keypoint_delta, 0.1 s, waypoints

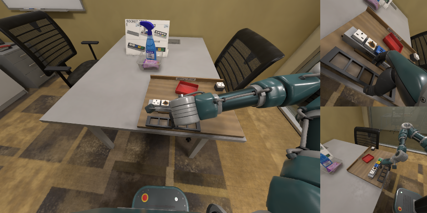R 62 427 286, 0 100 -1, 11 1 99, 68, tips 15 6 125, 23 89 125, 6 89 125, -10 42 58, -22 40 53. Camera 492, 0 76 65, 100 0 0

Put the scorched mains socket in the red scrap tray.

R493463519501499494502499503t500499500i500501500m500500500r500499506l501499503
